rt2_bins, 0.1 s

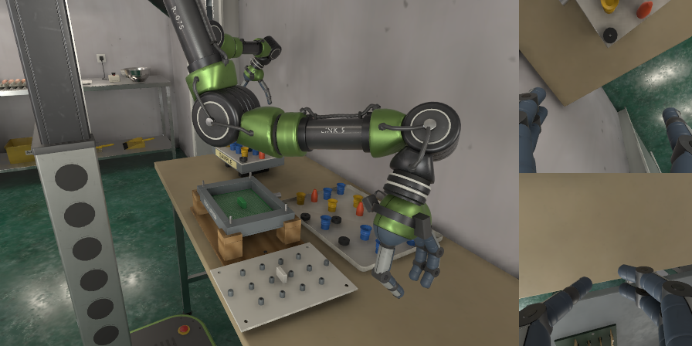R 320 -660 169, 19 -16 -97, 98 -6 20, 29, tips 0 -24 145, 12 23 147, -12 22 147. L 648 448 242, 0 1 -100, -77 64 1, 126, tips 0 75 145, 12 -74 147, -12 -74 147. Base. Camera -102 -920 535, 46 80 -38, 87 -49 1

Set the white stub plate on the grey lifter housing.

0 128 128 128 128 128 128 196 128 128 128 128 128 128 128 128 128 128 128 128 128 128 128 0 128 128 128 128 128 128 128 128 128 121 151 128
